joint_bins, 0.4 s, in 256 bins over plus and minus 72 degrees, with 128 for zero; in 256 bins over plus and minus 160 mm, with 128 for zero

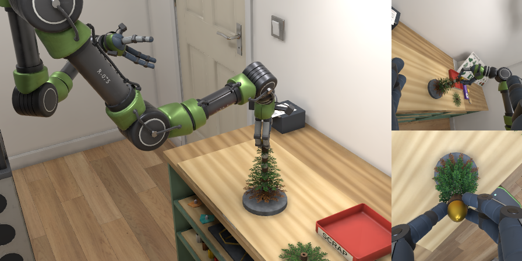R joints -7 21 79 25 -69 139, 642 -109 231, -1 -1 -100, -70 -72 1, 17, tips 0 -19 145, 12 15 147, -12 16 146. L joints 49 -12 113 113 -102 67, 448 289 428, 81 -54 -22, -19 -61 77, 126, tips 0 75 145, 12 -74 147, -12 -74 147. Torso joints 827. Base. Camera -57 -1266 1005, 34 81 -48, 91 -41 -6

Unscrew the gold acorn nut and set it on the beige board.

131 145 101 145 85 53 4 128 130 127 128 126 127 128 127 127 128 128 128 128 128 128 255 128 128 128 128 128 128 128 128 128 128 128 128 128
